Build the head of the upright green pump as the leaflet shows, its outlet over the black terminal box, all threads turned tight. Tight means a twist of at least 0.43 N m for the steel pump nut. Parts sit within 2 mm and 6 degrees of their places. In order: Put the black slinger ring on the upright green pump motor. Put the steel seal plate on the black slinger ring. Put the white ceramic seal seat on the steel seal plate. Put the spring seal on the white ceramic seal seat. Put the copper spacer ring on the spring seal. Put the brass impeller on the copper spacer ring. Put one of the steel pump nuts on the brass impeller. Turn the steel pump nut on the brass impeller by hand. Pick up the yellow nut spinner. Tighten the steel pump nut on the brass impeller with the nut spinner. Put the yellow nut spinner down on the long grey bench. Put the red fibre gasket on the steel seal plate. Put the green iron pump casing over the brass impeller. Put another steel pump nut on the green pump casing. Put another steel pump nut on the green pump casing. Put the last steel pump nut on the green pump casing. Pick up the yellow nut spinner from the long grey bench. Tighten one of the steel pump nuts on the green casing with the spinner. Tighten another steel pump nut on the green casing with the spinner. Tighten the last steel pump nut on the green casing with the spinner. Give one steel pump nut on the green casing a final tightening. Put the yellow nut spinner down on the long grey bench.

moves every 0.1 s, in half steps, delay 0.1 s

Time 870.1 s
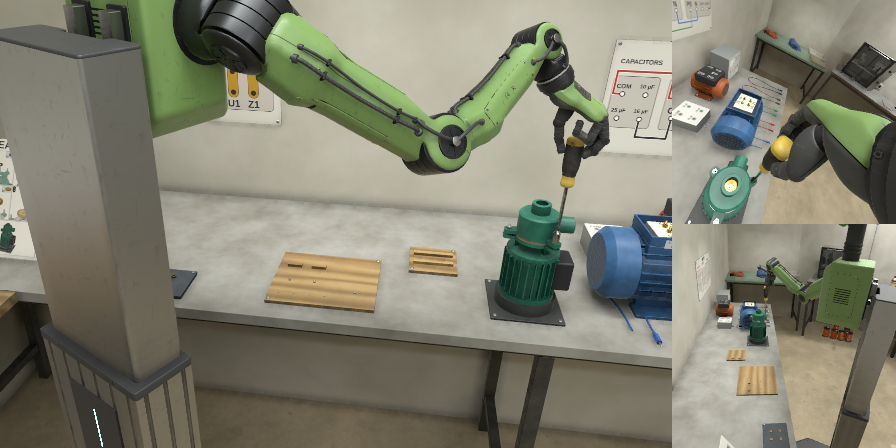C527 R613597514502599511596501472030t515523625i524569625m507566625r490542556e537581470

R501500509456430509500t500499500m500504500r500500502
R497500507458428503500t500501500r500499505
R495502509459428495500m500503500r500499505
R493502508460428491500r500499505
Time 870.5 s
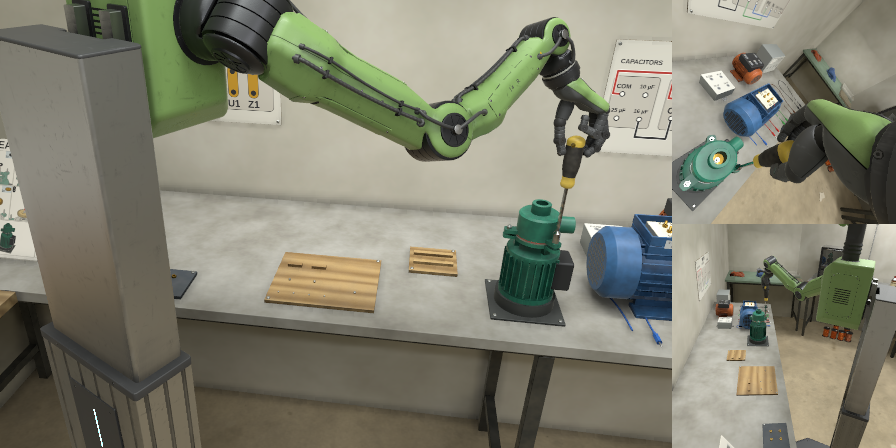C527 R613598514498598481598506519034t515521624i524571625m507570625r490542558e538578475

R492504505459430484500r500499504
R492504505460432481500r500499504
R490504503466440476500
R490502503473452477500
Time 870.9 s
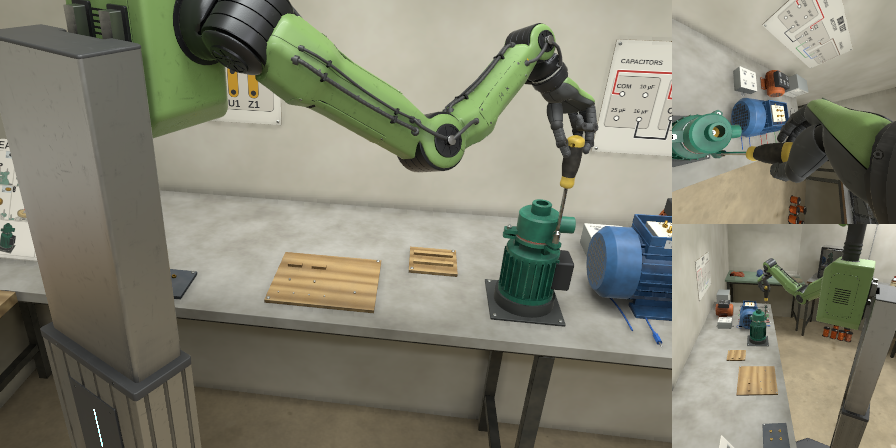C527 R612598515524588458578508562034t515522624i524571625m507571625r490540564e535583473

R496502500484472485500
hold
hold
R499500502
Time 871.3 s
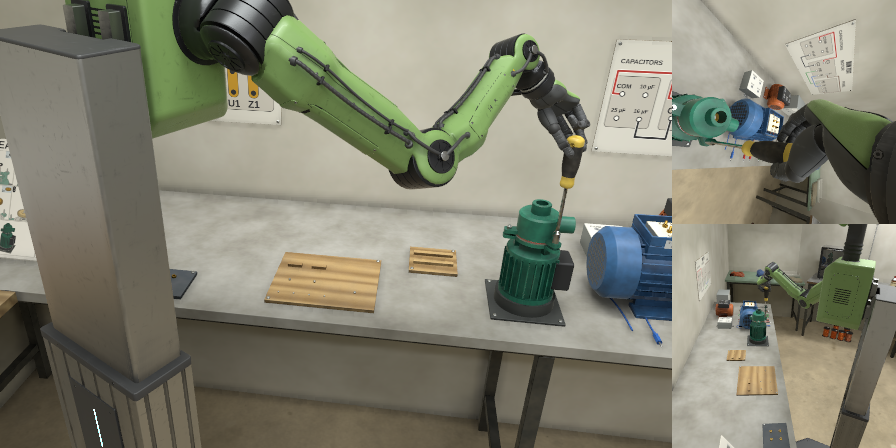C527 R612598515543578455563510577034t515522624i524571625m507571625r490540566e533587469

Rt500503500i500498500m500498500
Rt500505500i500496500m500495500
R500500500501504503500t500505500i500496500
R500500500504508506500t500505500i500496500m500495500
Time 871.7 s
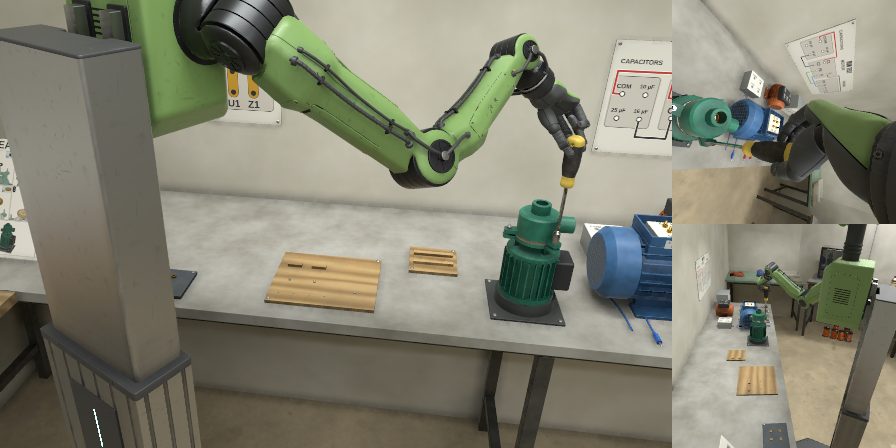C527 R612598515543578455563510577030t515524624i524569625m507569625r490540566e533587469

R502498501505512508500t499500500i500501500m500495500
R504498500512524513500t500504499i500499500m500499500
R507498498520538521500t501512497i499495499m499497498r500501499
R510498497531558525500t502520494i499491498m499494497r500500497
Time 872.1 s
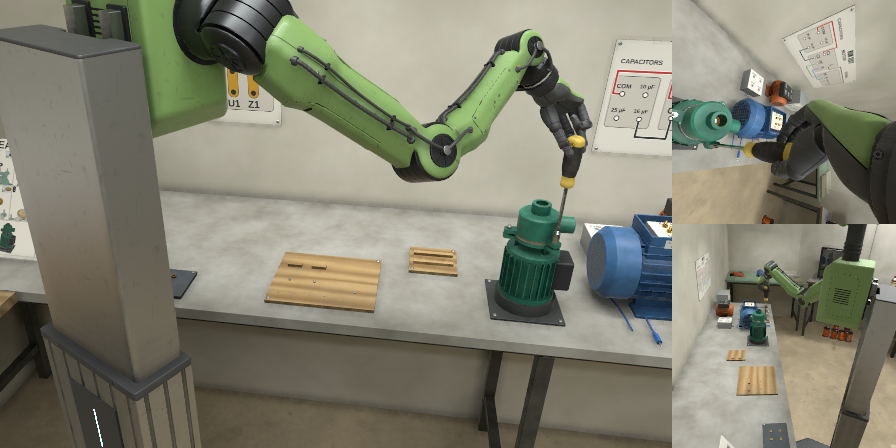C527 R612598515530584456572510568027t515525625i524568625m507566626r490540566e535583473

R510498495539574528500t502521494i499490498m499491497
R510498491543584523500i499490497m500491497r500500497
R508498490544588515500r500500497
R504500489545592506500r500500497
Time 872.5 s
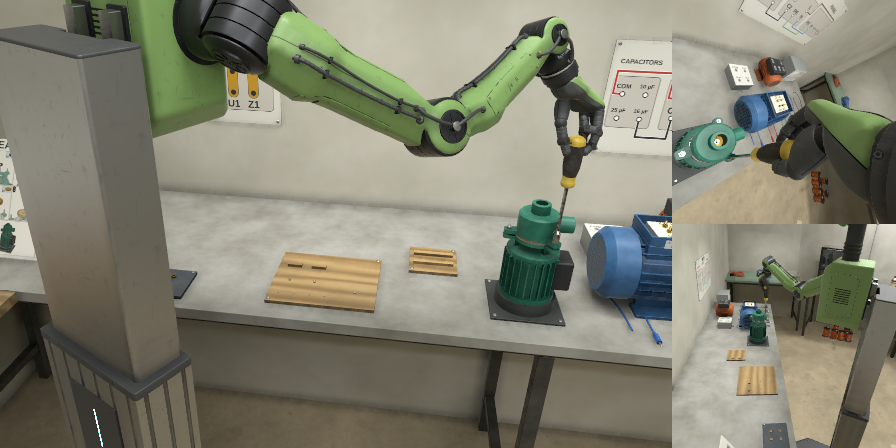C527 R613598514498596471594511532024t515527624i524567626m506566624r490540562e539576477

R502500490543592499500r500500497
R498500493543590493500
R496502494544588485500t502521494r500501498
R493504495549584472500
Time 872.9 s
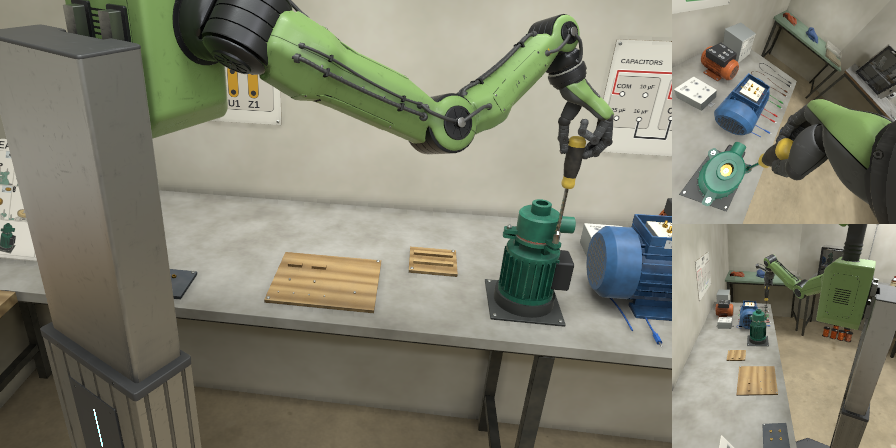C527 R613598513490599507595512472023t515527624i524565625m506565624r490540559e539575475

R490506494556574461500
R489508496553552456500i499493498r500501498
R491508496544528457500
R494506500528510472500
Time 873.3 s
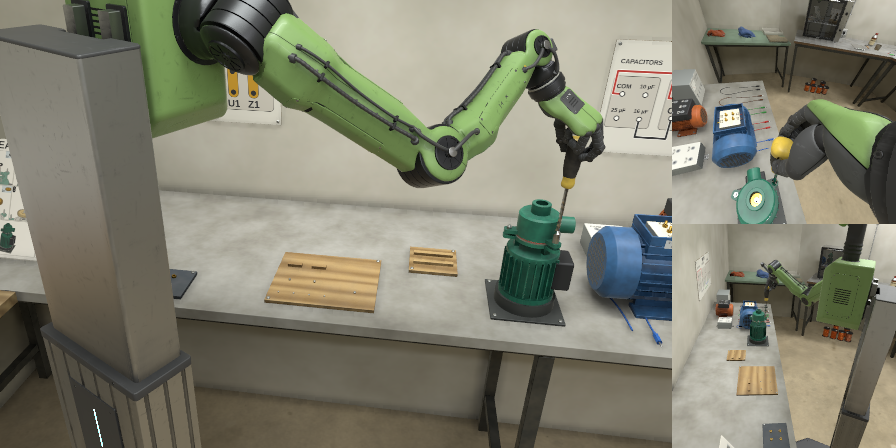C527 R612598513525588540573510432023t515527624i524565625m506566624r490541557e535586463

R499504504513502488500r499501499
hold
hold
R500502504499500504500t502518495m499493499
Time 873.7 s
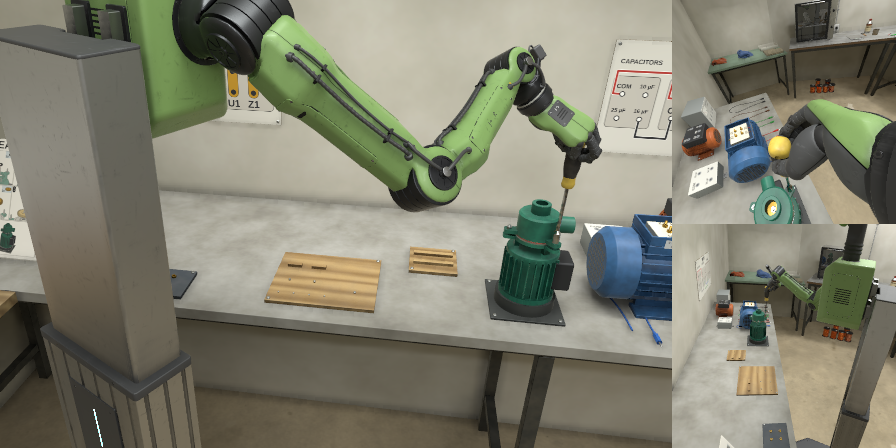C527 R612598512538578549570510430023t515527624i524565625m507566624r490543555e532590456

R500502504495498507500t501508498i499497499m500497499
R504500506485494516500t500499500i500501500m501500500
R508500507477490526500t500498500i500502500m500502500
R511498511466476534500t500497500i500503500m500503500
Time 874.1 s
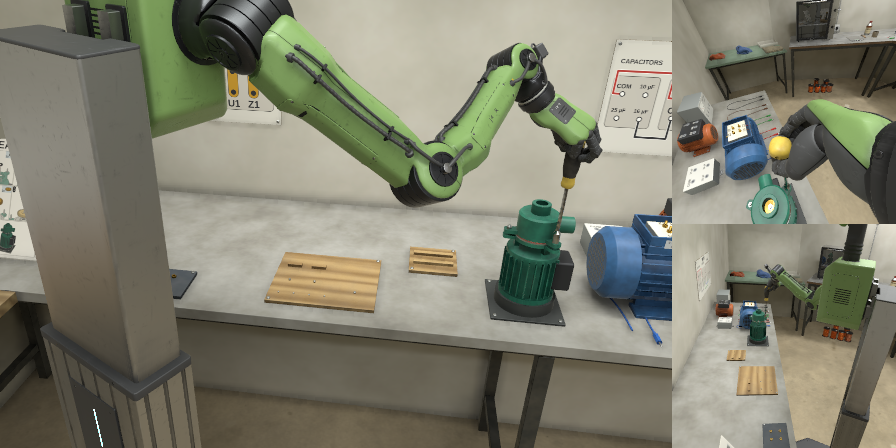C527 R612598513531585544571510431026t515525625i524566625m507567624r489543555e534587462

R511496511455456539500t500497500i500504500m500503500
R509494510448430536500
R505494508448412529500r501498504
R503496510450402517500i500501500m500501501r501499505
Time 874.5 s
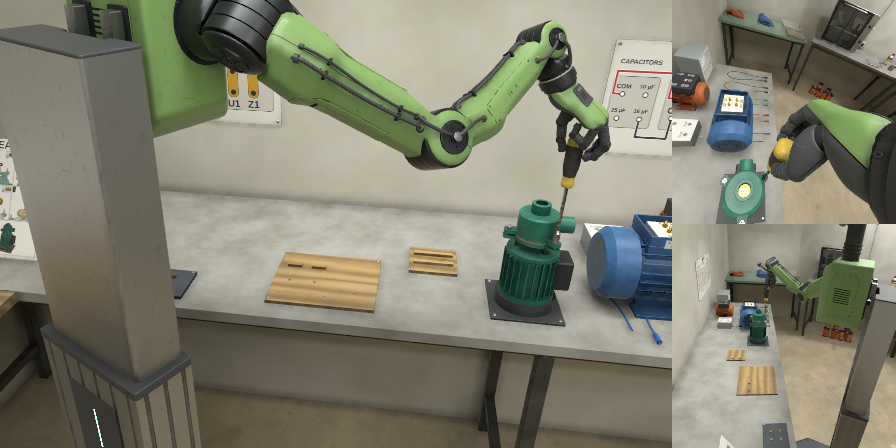C527 R613598514500598522587511451032t514522625i524570625m507570624r489543555e538578472

R500498511452398507500r500500507
R496502511451398498500r500499506
R492502510450398490500r500499505
R488504508451400477500i500501501r500499503
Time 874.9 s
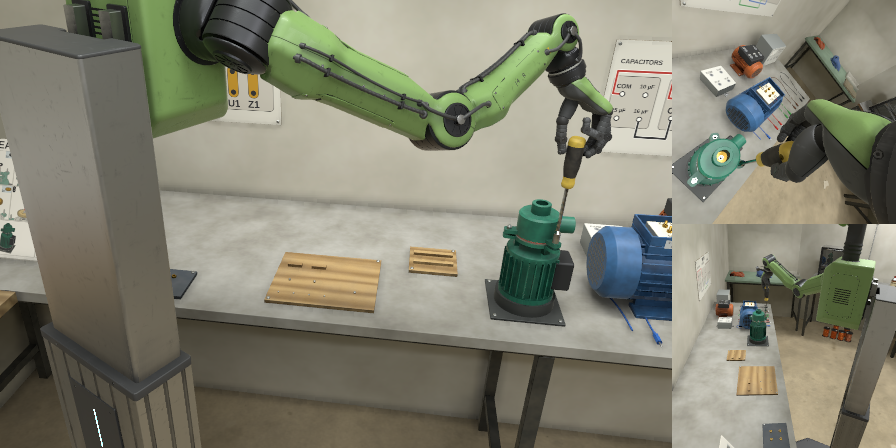C527 R613598514491598481598512516034t514522625i524570625m507571625r490541563e539574477

R487504506452406469500
R488504504461426468500
R490504503472448472500
R495502502485472484500
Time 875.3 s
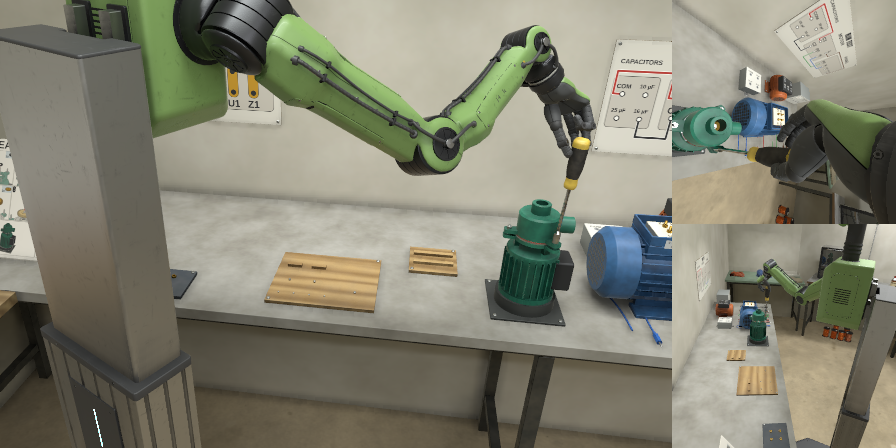C527 R612598515532584456571510569035t514522625i524572626m507571625r490540566e534584472

hold
hold
hold
Rt501505500i500494500m499496501
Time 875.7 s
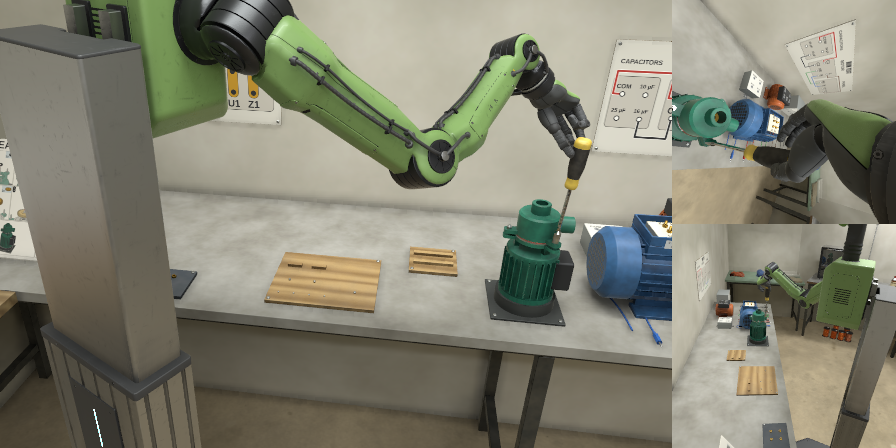C527 R612598515543578455563509577035t514522625i524571626m507571625r490540566e533587469

R500500500501504503500t501506500i500493500
R500500500504508506500t500506500i500493500m500495500
R502498501507514509500t500505500i500493500m500494500
R504498500513528516500t500500499i500493499m500499499
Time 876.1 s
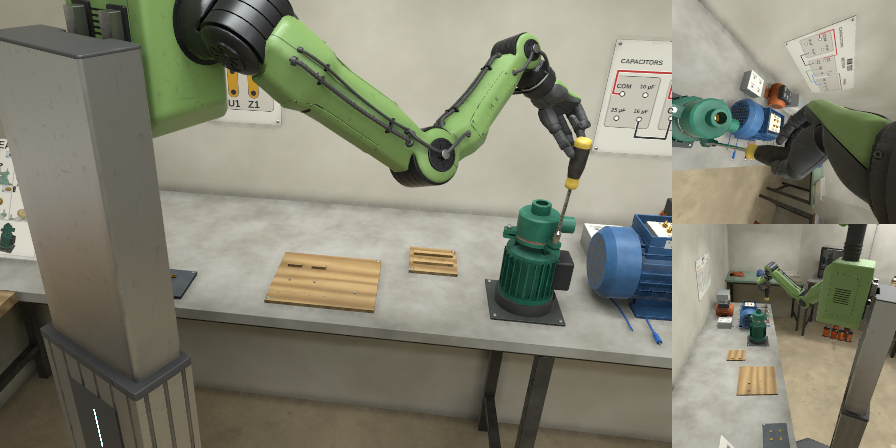C527 R612598515540580455565510576025t515526625i524565626m506568626r490540566e533586470

R507498498521542523500t500500499i499493499
R510498497533562526500i499493499
R512498496539576526500t500501500i500495500
R510496491543586521500i500496500
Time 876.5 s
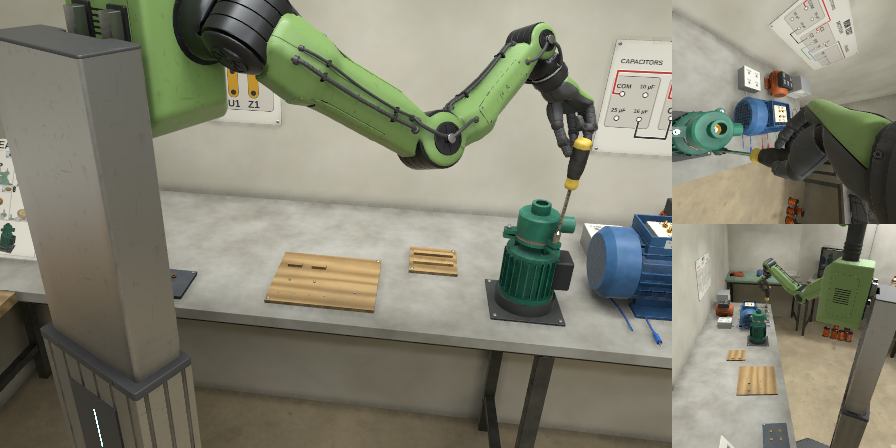C527 R612598515515590460583511555021t515526624i524556625m506567625r490540566e536580475

R506496490544590513500i500496500
R502498488544592504500t501508499i499497499m500496499
R501498487542590497500t500504500i500498500m500497500
R498500489542590490500t500505500m500496500
